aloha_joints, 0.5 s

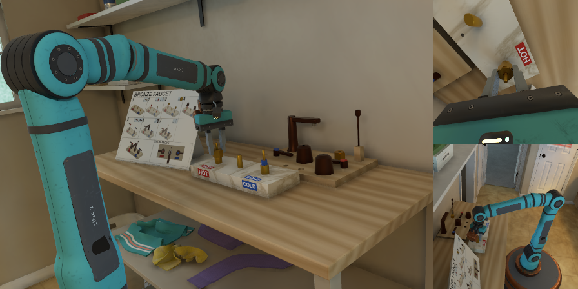R joints -23 -7 111 0 76 -54, 539 207 84, 0 0 -100, -97 22 0, 30. Base. Camera -113 -763 382, 54 81 -23, 81 -58 -11
[-0.409, -0.117, 1.929, 0.000, 1.328, -0.936, 0.27, 0.000, 0.000, 0.000]

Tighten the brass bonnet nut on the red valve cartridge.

[-0.409, -0.117, 1.929, 0.000, 1.329, 0.288, 0.17, 0.000, 0.000, 0.000]
